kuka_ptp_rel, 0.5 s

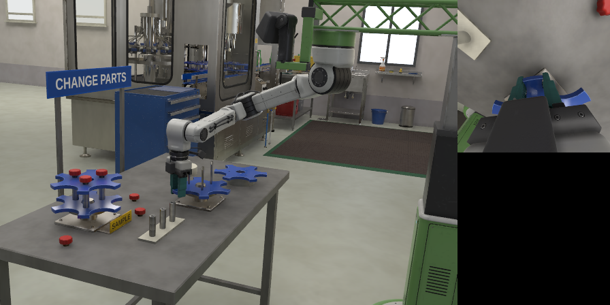R joints 27 68 -105 104 65 -82 22, 795 181 58, 0 0 -100, 86 -50 0, 35. Torso joints 539. Base. Camera 101 1612 604, 33 -91 -24, -94 -35 5

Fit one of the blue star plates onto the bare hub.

PTP_REL {A1 0.10, A2 -0.16, A3 -0.07, A4 -0.09, A5 -0.25, A6 0.29, A7 -0.12}
GRIP(45.6)
